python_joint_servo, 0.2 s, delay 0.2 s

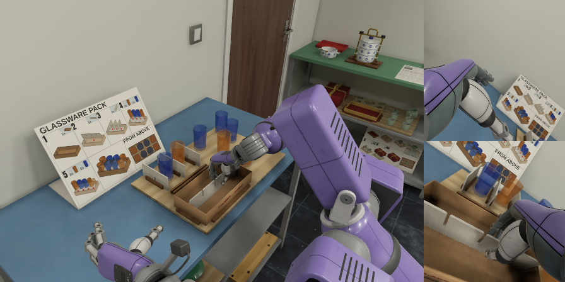R joints 137 49 -89 126 60 -91 89, 530 -144 68, 6 0 -100, 97 -22 6, 21, tips 15 28 125, 24 65 127, 6 63 125, -10 42 60. L joints 54 70 37 119 88 -71 83, 484 338 317, 52 -79 -33, -84 -54 -5, 96, tips 15 12 123, 21 -106 124, 4 -106 125, -13 -107 122. Torso joints 248. Base. Camera 152 630 815, 39 -73 -56, -87 -49 3
right.servo_j([2.391, 0.861, -1.555, 2.199, 1.041, -1.594, 1.546])
right.gripper.move(0.021)
right.move_thumb(0.015, 0.028, 0.125)
right.move_index(0.024, 0.065, 0.127)
right.move_middle(0.006, 0.063, 0.125)
right.move_ring(-0.010, 0.042, 0.060)
left.servo_j([0.940, 1.228, 0.653, 2.074, 1.529, -1.236, 1.447])
left.gripper.move(0.096)
left.move_thumb(0.015, 0.012, 0.123)
left.move_index(0.021, -0.106, 0.124)
left.move_middle(0.004, -0.106, 0.125)
left.move_ring(-0.013, -0.107, 0.122)
torso.move(0.248)
base.move(0.000, 0.000, 0.000)

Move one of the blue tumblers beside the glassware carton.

right.servo_j([2.435, 0.879, -1.505, 2.176, 1.111, -1.559, 1.377])
right.gripper.move(0.024)
right.move_thumb(0.015, 0.027, 0.125)
right.move_index(0.024, 0.066, 0.126)
right.move_middle(0.006, 0.066, 0.125)
right.move_ring(-0.010, 0.040, 0.066)
